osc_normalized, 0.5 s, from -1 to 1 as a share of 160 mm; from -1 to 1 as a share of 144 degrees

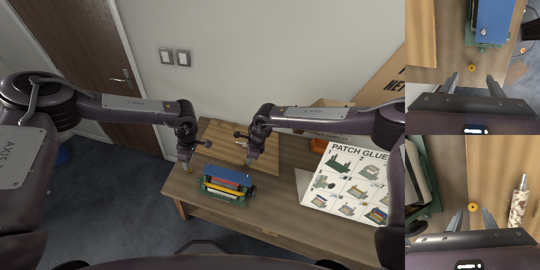R 523 -236 866, 0 0 -100, 95 -30 0, 44. L 483 60 909, -1 0 -100, -95 30 1, 66. Base. Camera 137 -1 1450, 69 0 -73, 0 -100 0

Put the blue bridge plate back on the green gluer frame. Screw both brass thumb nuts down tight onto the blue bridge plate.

[0.000, -0.001, -0.001, 0.000, 0.000, 0.000, 0.20, 0.019, 0.041, -0.292, 0.000, -0.001, 0.000, 0.19, 0.000, 0.000, 0.000]
